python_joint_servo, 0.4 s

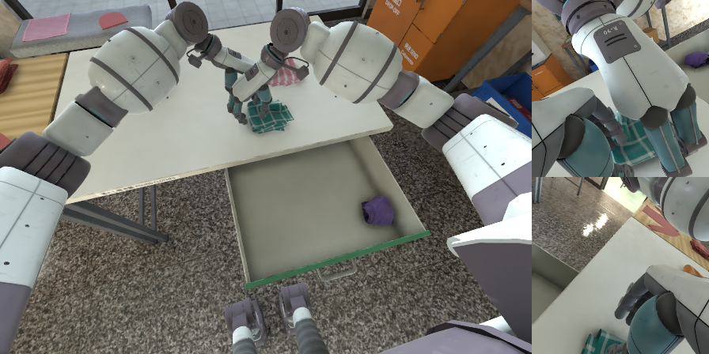R joints 78 42 -53 105 86 -76 -40, 657 -96 856, 0 -4 -100, 0 100 -4, 40, tips 21 28 153, 30 88 154, 6 89 154. L joints 89 20 -63 80 90 -74 -39, 732 -94 854, -14 -3 -99, 1 100 -3, 32, tips 21 -32 153, 30 -84 155, 5 -85 154. Torso joints 424. Base. Head -15 64. Camera 201 -16 1355, 42 -11 -90, -26 -97 0
right.servo_j([1.353, 0.740, -0.921, 1.830, 1.493, -1.327, -0.706])
right.gripper.move(0.040)
right.move_thumb(0.021, 0.028, 0.153)
right.move_index(0.030, 0.088, 0.154)
right.move_middle(0.006, 0.089, 0.154)
left.servo_j([1.553, 0.355, -1.100, 1.402, 1.573, -1.288, -0.679])
left.gripper.move(0.032)
left.move_thumb(0.021, -0.032, 0.153)
left.move_index(0.030, -0.084, 0.155)
left.move_middle(0.005, -0.085, 0.154)
torso.move(0.424)
base.move(0.000, 0.000, 0.000)
head.move(-0.263, 1.116)

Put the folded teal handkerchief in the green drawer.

right.servo_j([1.339, 0.741, -0.924, 1.827, 1.485, -1.315, -0.716])
left.servo_j([1.544, 0.352, -1.103, 1.399, 1.566, -1.280, -0.684])
left.move_index(0.030, -0.084, 0.154)
head.move(-0.261, 1.114)
